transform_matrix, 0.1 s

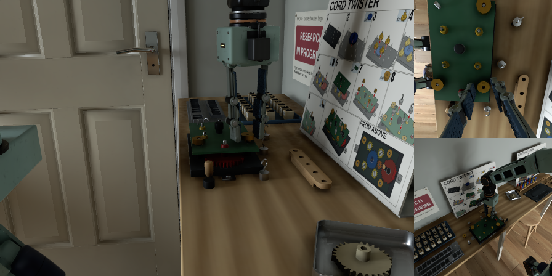R 523 47 68, 0 0 -100, 95 30 0, 34. Base. Camera 401 -610 261, 7 95 -30, 100 -8 -2
matrix: -0.304 0.953 0.002 0.523 0.953 0.304 0.001 0.047 0.000 0.002 -1.000 0.068; gripper: 0.034
base: 0.000 0.000 0.000

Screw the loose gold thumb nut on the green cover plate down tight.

matrix: -0.710 0.704 0.000 0.523 0.704 0.710 0.010 0.047 0.007 0.007 -1.000 0.068
